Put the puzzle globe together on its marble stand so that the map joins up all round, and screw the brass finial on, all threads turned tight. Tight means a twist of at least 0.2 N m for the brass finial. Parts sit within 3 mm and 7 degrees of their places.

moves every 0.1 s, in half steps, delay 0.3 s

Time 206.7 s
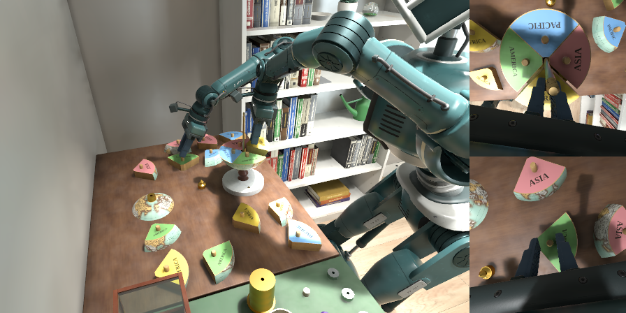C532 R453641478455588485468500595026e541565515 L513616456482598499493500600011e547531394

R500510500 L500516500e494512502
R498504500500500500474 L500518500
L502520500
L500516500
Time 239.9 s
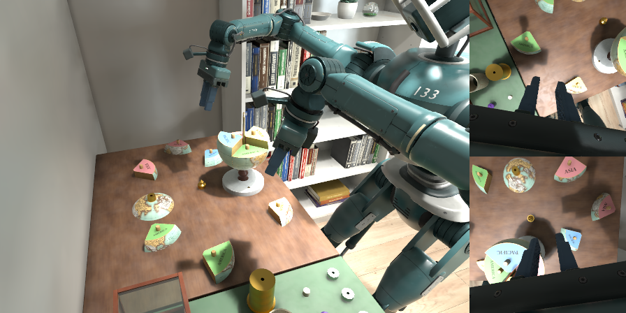C532 R478594469474595485450500587026e542546533 L519593386467594509527500596026e578553319

hold
R480514500500500502500 L486518495
R458530499498500504500 L469538492
R432550499495500508500 L449562486
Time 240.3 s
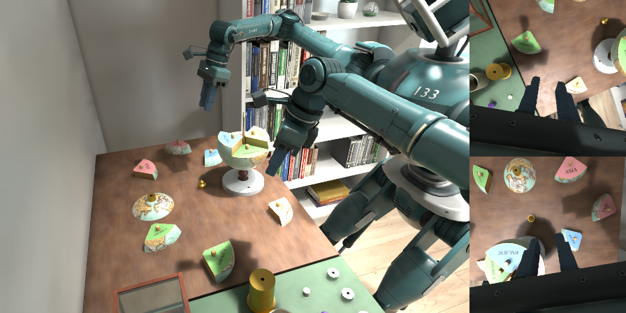C532 R478594469473595485450500587026e542546533 L519593386467594509527500596026e578553319

R416560497493500509500 L435578483
R404570498493500513500 L427590478
R396574498493500517500 L422596476
R394576498490500519500e457536457 L420596476
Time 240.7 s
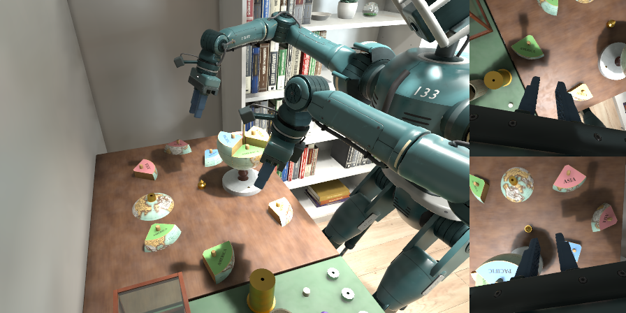C532 R468601469470594482450500587026e539547531 L511602383467594509527500596026e576557320

R394576498491500517500e458542451 L423594478
R394574498491500517500e458552445 L433584481
R398574498491500517500 L445572484
R412566499493500513500 L463556489
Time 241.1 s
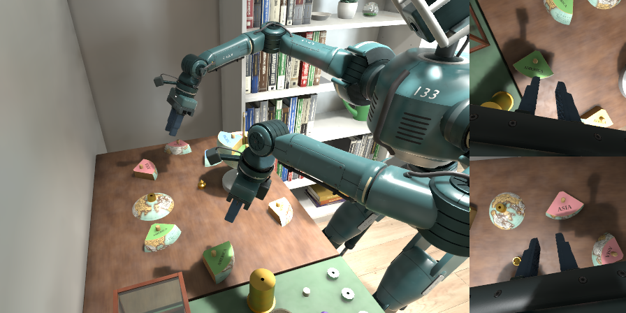C532 R446616468460589477450500587026e531554523 L495622379468594509527500596026e571568324

R428558500495500510500 L479542492
R450548498495500508500 L490524497
R470540500
R486522501 L500500500
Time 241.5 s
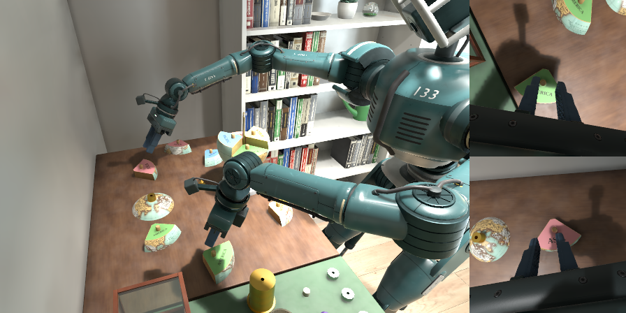C532 R426631467452583472450500587026e522566510 L485636376468594509527500596026e566576330

R494508500
hold
hold
L502510498
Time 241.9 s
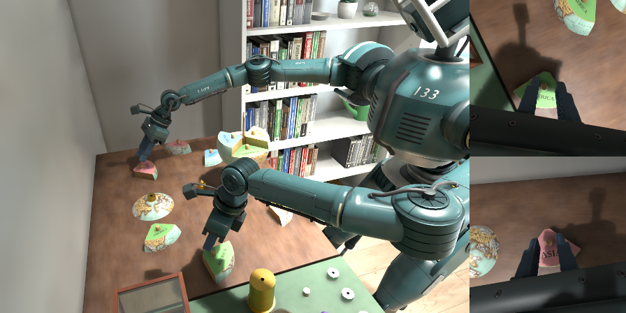C532 R421637467450581471450500587026e519576501 L484638375467594509527500596026e566578331

L502520496
L504526496
L502524498
L502520500
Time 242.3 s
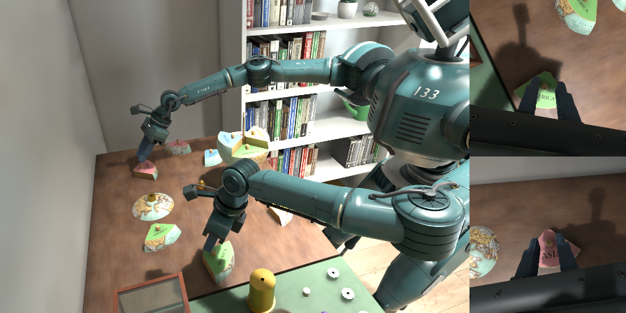C532 R420637467449581471450500587026e519576501 L485639375467594509527500596026e566578331

L500516500
L500512500
L500508500
hold
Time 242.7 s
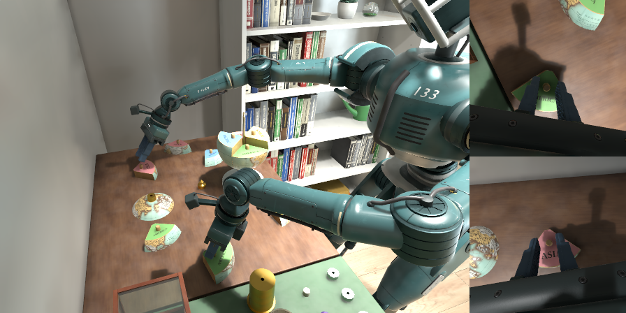C532 R420637467449581471450500587026e519576501 L485644375467594509527500596026e566581331

hold
L500500500500502500474
hold
hold
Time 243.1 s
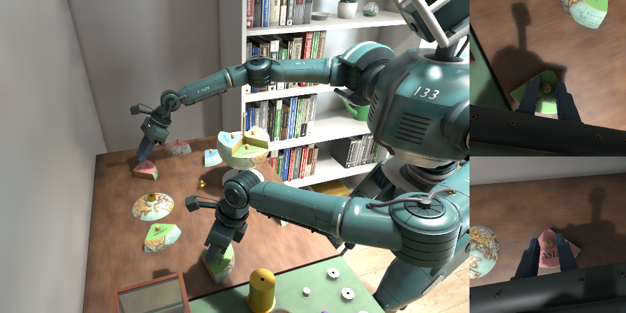C532 R420637467449581471450500587026e519576501 L485645375467594509527500596026e566582331

hold
hold
hold
hold
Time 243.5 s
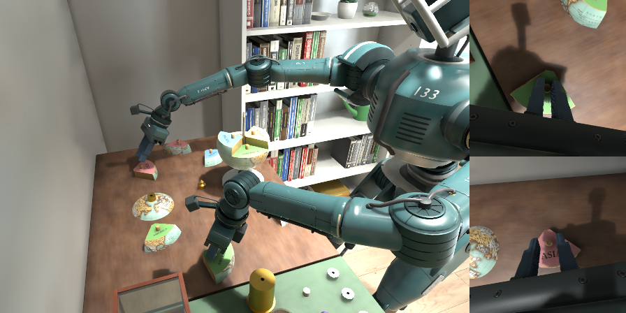C532 R420637467449581471450500587026e519576501 L485645375467594509528500596011e566582331

hold
L500474502
L503448510500502500500
L515424535502512500500
L529418564502522500500
L539416587500534500500
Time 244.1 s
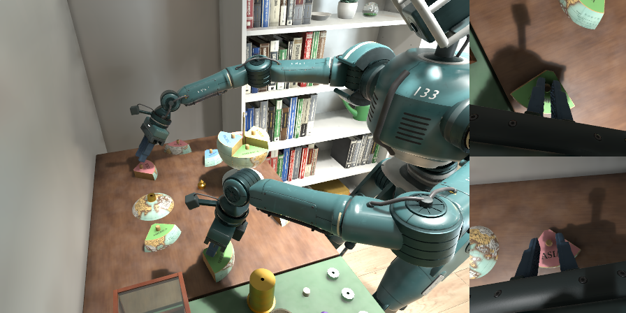C532 R420637467449581471450500587026e519576501 L485642375467594509528500596011e566581331

L544422602500544500500
Re500502500 L546430604500552500500e484462529
L548434606500556500500
L548436608500558500500
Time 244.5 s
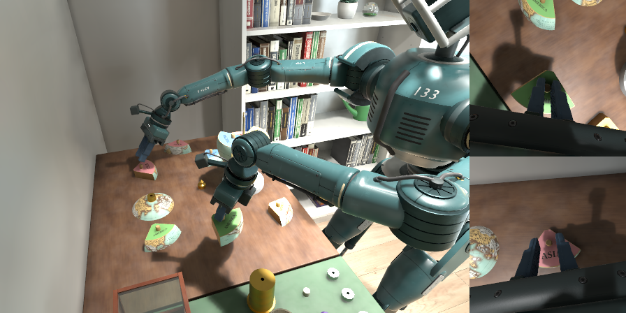C532 R420637467449581471450500587026e519576501 L491625389469594516545500589011e565573331

L548438610500558500500
L546440610500554500500
L543444612500548500500
L534456605500536500500
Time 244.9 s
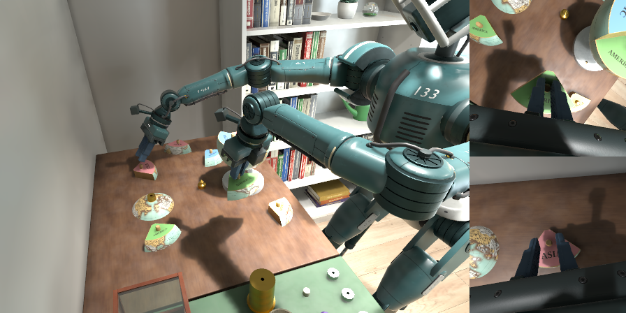C532 R420637467449581471450500587026e519576501 L501612412478594526577500564011e562566338

L521472592502524500500
L508488573502514500500
L498500552
L496506528500502500500
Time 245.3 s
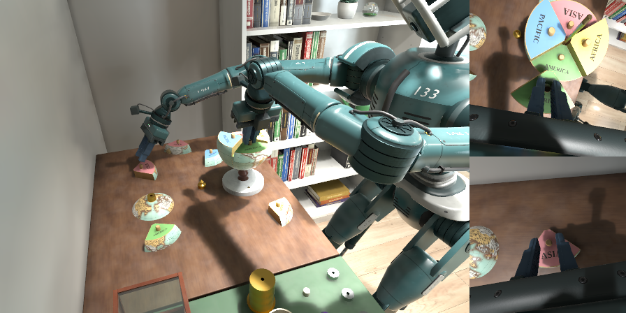C532 R420637467449581471450500587026e519576501 L509602434487594531593500537011e557561353

hold
hold
hold
hold
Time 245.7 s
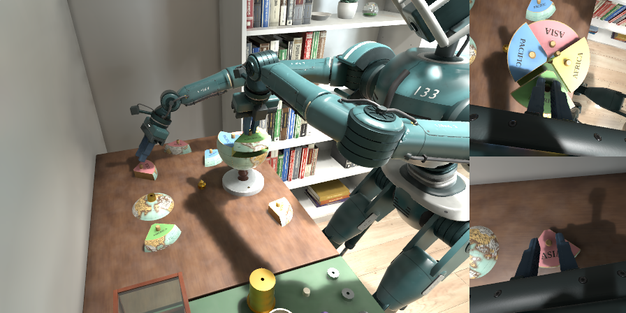C532 R420637467449581471450500587026e519576501 L509601444489594532595500533011e555561363

R498510498 L495504508
R498520496 L493508515
R498526496 L493510517
R498524498 L495510512
R498520498 L496510506
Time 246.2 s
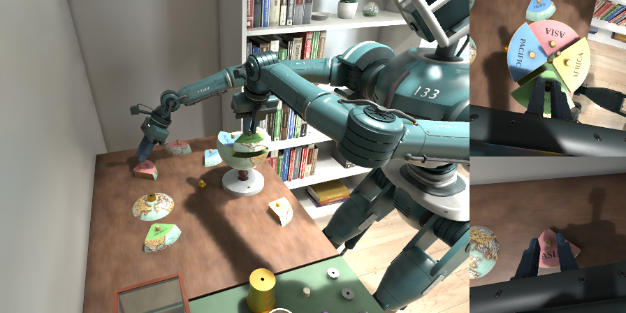C532 R420638467449581471450500587026e519576501 L509602444489594532595500533011e555561363

R498516498 L498512502
R498510500 L500514500
R500508500500500500474 L502516500
R500504500 L500518500
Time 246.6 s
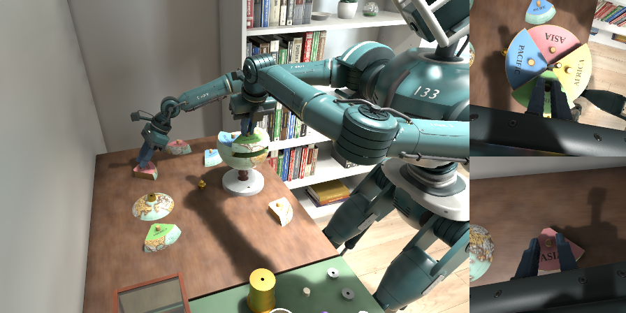C532 R420643466450581471450500587026e519580498 L507604446489594532594500533011e554562366

L500518500
L500512500
hold
R500500500
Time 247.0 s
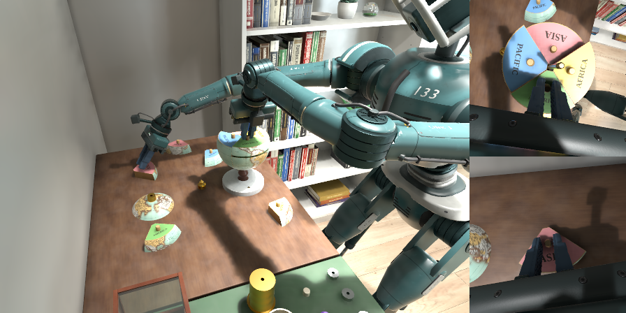C532 R420645466449581471450500587013e519581497 L507607447489594532595500533011e554564366

hold
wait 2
L500506498500500500515
hold
hold
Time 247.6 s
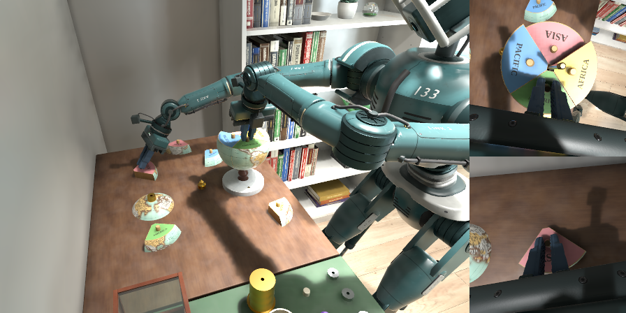C532 R420645466449581471450500587010e519581497 L507608447489594533595500533011e554564366

L500500500
R500486500500498500500 L500490498
R502460500 L500472496
R516428505500492502500 L497456488500498500500
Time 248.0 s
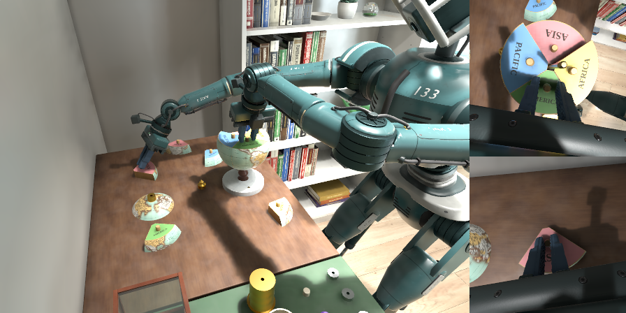C532 R420645466449581471450500587010e519581497 L507609446489594533595500533026e554565366

R541406509500480500500 L492452475502496500500
R571406516500466500500 L471470458506488502500
R599418520500454500500e552448610 L441498437508480503500
R617434523500444498500 L416526423512470505500
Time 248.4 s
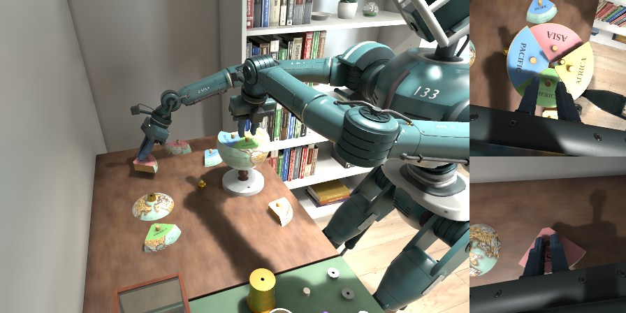C532 R422635467450581469446500584010e519576502 L507603445488594533594500534026e554562365

R623446524500436498500 L408544421515464507500
R623452522500430498500 L406556422517458511500
R625456520500428498500 L404560424517452513500
R627458516500428498500 L403562426517450515500
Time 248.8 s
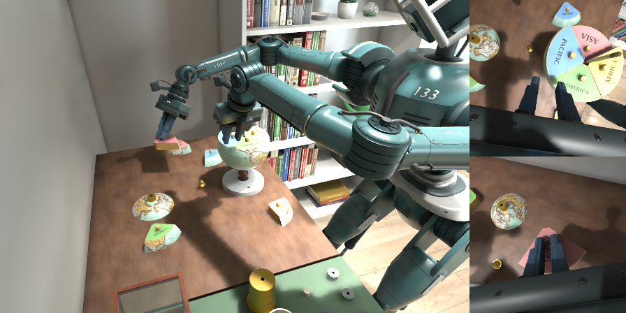C532 R443619471463581454421500562010e529565524 L494603431480591537587500549026e555563358

R627458514498428498500 L405564428517450517500
R630458508498432498500 L405566428513452519500
R630460500500438498500 L407566431511456519500
R622466485500448498500 L413564437509464517500
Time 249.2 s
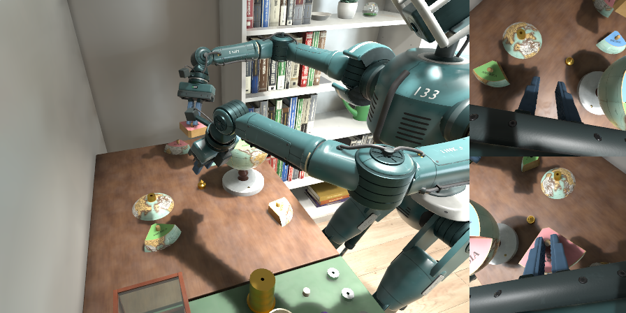C532 R469610475490581443401499517010e541566538 L474616415459583537566500575026e557572350

R601474466500460498500e521494514 L424560444507470513500
R574482454500474498500 L439550457503478510500
R546490451500486498500 L456538470502486506500
R523496464498494500500 L473526484502492504500
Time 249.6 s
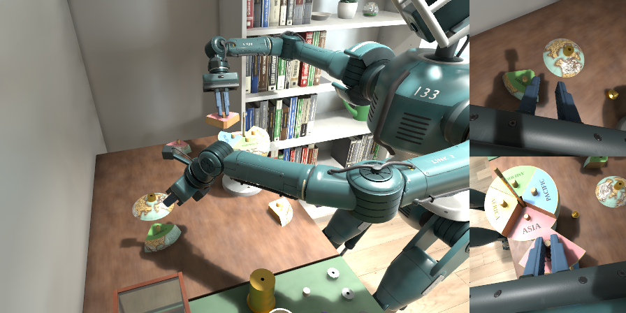C532 R495602474513581443403499476010e550567545 L456630401440575528542500591026e557581353

R508500481 L488512495
hold
hold
hold
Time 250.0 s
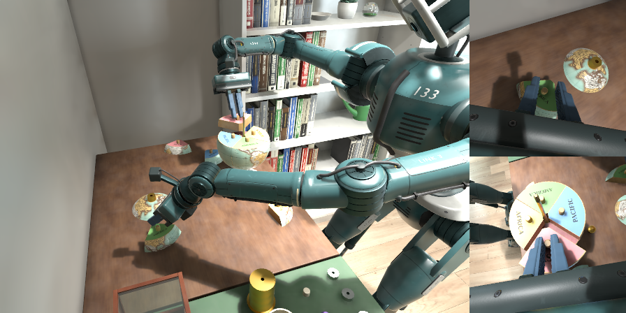C532 R503601466519581444405500468010e550565544 L448637395435572524533499594026e556587362

hold
R505504486 L500510500
R508508475500498500500 L502522500
R508510475 L502528500500502500500
R505510482 L500526500
R503512492 L500520502
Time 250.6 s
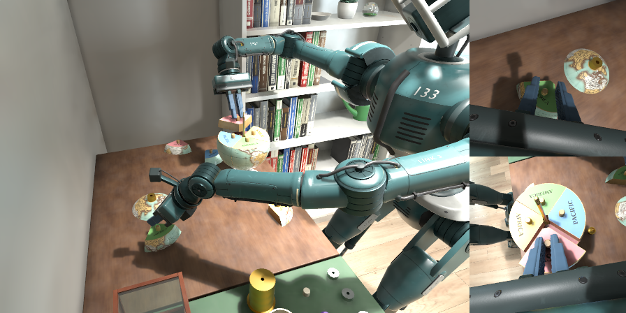C532 R504601465519581444405500468010e549565544 L448638395435572523534500594026e556587363

R500512498 L500518502
R500514500 L500512500
R500518500 L500508500500500500474
R500520500
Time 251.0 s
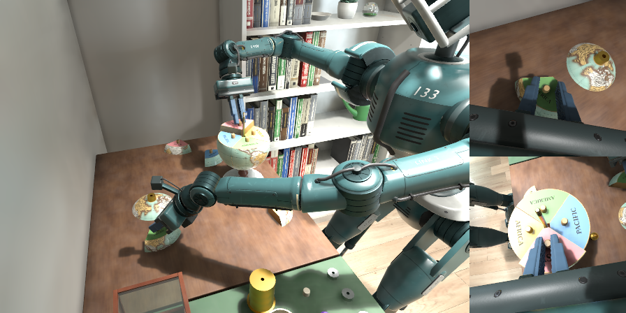C532 R505603461519581444406500467010e548565543 L448643395435572524535500594026e556590365

R500518500
R500510500
hold
L500500500
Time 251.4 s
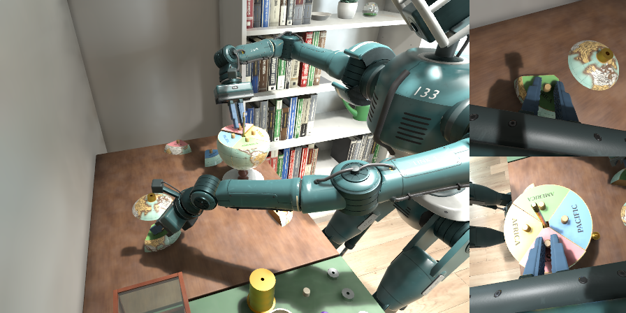C532 R505607461520581444406500467010e548566543 L448645395435572524534500594016e556591367

hold
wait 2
R500504502502500500515
hold
R500502500500500500500
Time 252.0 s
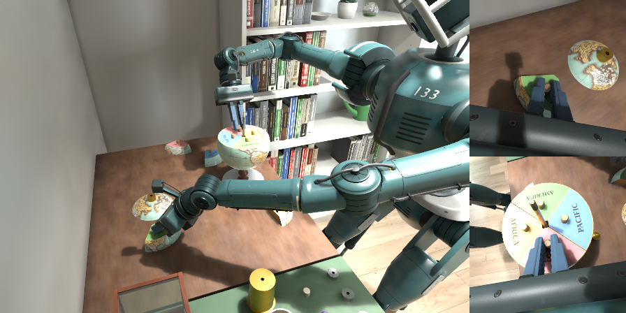C532 R505608461519581444406500467010e548566543 L448645395435572524534500594011e556591367

hold
R500492502 L500486500
R498474506 L502464502
R491464515500502500500 L515442509500502500500
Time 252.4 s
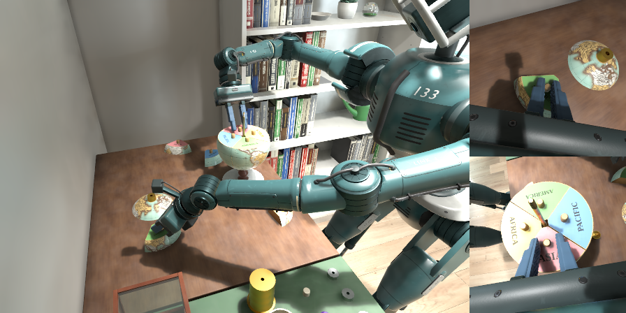C532 R505608461519581445406500467025e548566543 L448645395435572524534500594011e556591367

R484468527502504500500 L534430523500504500500
R471484540504508502500 L553424534500506500500
R449506556508516503500 L573422546500510498500
R428526571514526503500 L586422553500514498500
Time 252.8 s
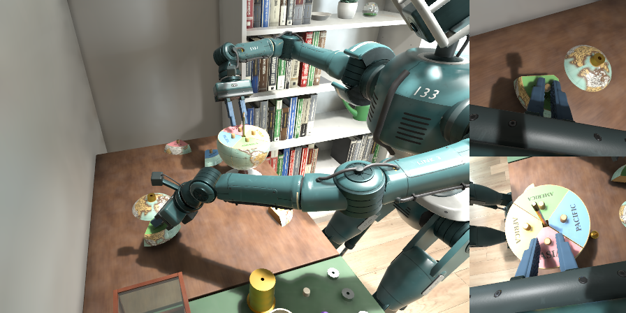C532 R504604462519581444406500467025e548566543 L449638396435572524535500594011e556588361

R416542578518536503500e494496496 L592426559500518500500
R410552575522542502500 L591428561500520500500
R408556571524546502500 L593428564500520498500
R408560567526548500500 L593428564500520498500
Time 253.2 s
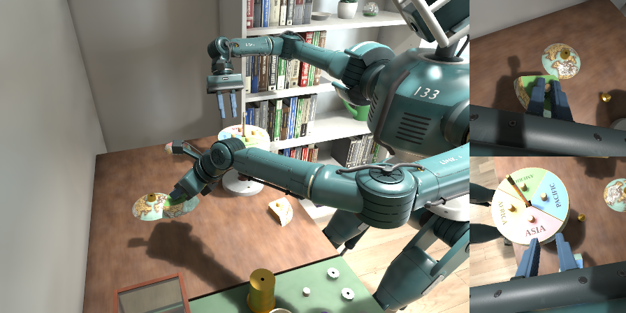C532 R494604473512584447402500478025e549566544 L463622405436572528540500591011e559578345

R406562567526550498500 L595430566500520500500
R407564565526548496500 L595434566500520500500
R409566563523546494500 L593438567500518498500e502458504
R413566557521540494500 L587446569500516498500e497456518
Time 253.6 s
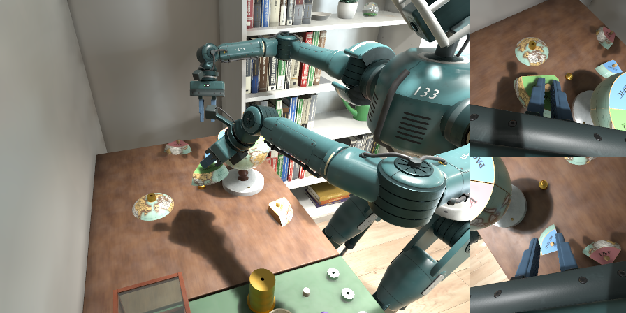C532 R475615488497592460400501510025e545566541 L482607418441572536552500585011e561569339

R424560552516532495500 L575462570500512500500
R437554541512524497500 L555484565500508500500
R456544529508516499500 L526506550
R471532516506508498500 L505518537
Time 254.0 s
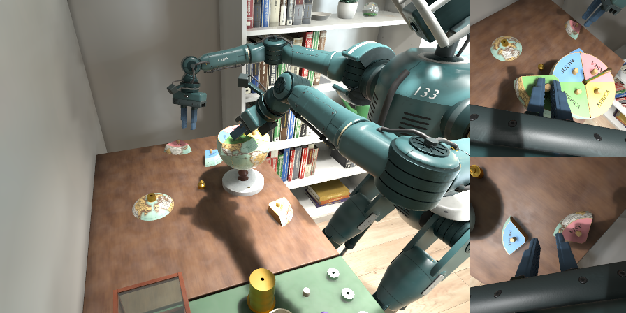C532 R456628501492597477409502541025e533567529 L501595431446572543562500578011e562561339

R485518507504504500500 L497514518
hold
L500500500
hold
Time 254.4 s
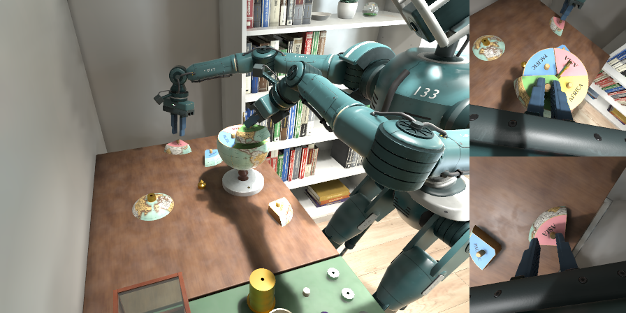C532 R446637508491598485415501552025e525573516 L508594442447572545565500576011e559560346

R498502500 L500502502
R498512502 L497502510502502500500
R498522502498498500500 L495504516
R498526502 L495506514
